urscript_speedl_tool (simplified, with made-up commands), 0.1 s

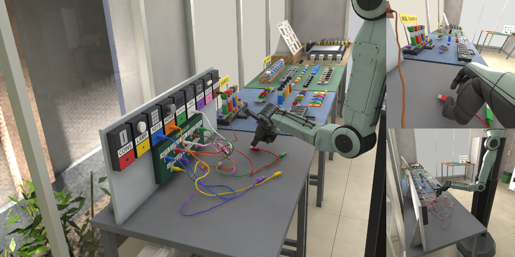R 230 661 1454, -37 88 29, 62 0 78, 12, tips 23 35 128, 23 79 131, 8 52 90, -13 48 80. Base. Camera 1550, -3 36 93, 100 8 0

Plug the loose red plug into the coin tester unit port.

speedl(in_tool([0.001, 0.000, 0.036, -0.04, -0.01, 0.07]), a=5)
rq_move(229)
set_thumb([0.000, 0.000, 0.000])
set_index([0.000, 0.000, 0.000])
set_middle([0.000, 0.000, 0.000])
set_ring([0.000, 0.000, 0.000])
set_base([0.000, 0.000, 0.00])
